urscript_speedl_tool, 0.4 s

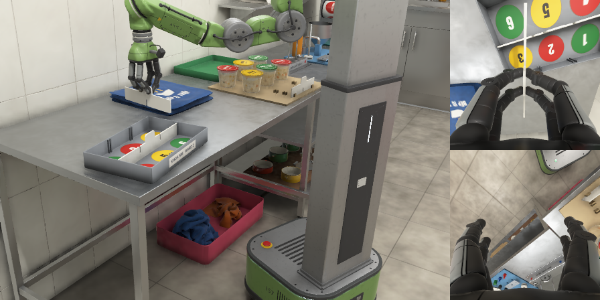R 623 400 2160, 0 100 0, -98 0 -22, 126, tips 18 -74 147, 18 74 147, -18 74 147, -18 -74 147. L -238 440 1459, 3 100 -1, -66 1 -75, 0, tips 18 5 146, 18 -8 146, -18 -7 145, -18 6 145. Base. Camera 610, 1 40 91, 100 -2 0

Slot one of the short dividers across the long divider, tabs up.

speedl(in_tool([0.000, 0.000, 0.000, 0.00, 0.00, 0.00]), a=5) # right
rq_move(0) # right
set_thumb([0.000, 0.000, 0.000]) # right
set_index([0.000, 0.000, 0.000]) # right
set_middle([0.000, 0.000, 0.000]) # right
set_ring([0.000, 0.000, 0.000]) # right
speedl(in_tool([0.182, 0.219, 0.007, 0.02, 0.03, -0.51]), a=5) # left
rq_move(254) # left
set_thumb([0.000, 0.000, 0.000]) # left
set_index([0.000, 0.000, 0.000]) # left
set_middle([0.000, 0.000, 0.000]) # left
set_ring([0.000, 0.000, 0.000]) # left
set_base([0.000, 0.000, 0.000])
